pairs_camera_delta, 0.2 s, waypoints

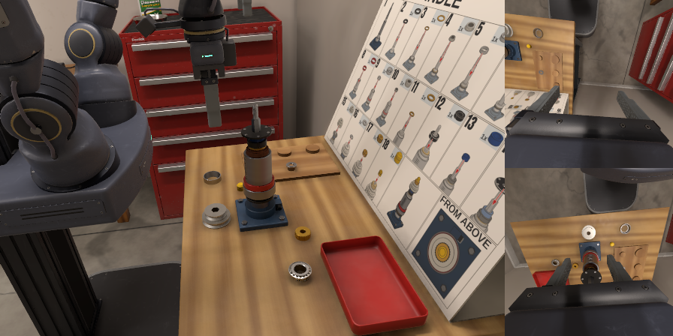R -67 -99 643, 5 86 51, -13 -50 85, 68. L -20 -408 948, 5 86 52, -14 -51 85, 110. Base. Camera 481, -5 -85 -52

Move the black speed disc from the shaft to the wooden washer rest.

R: position x=+58 y=-42 z=-14 rotation rx=+0.2 ry=-0.5 rz=+0.2 | L: position x=+0 y=+0 z=+0 rotation rx=+0.0 ry=+0.0 rz=-0.1 | base forward=+0 left=+0 turn_left=+0.1
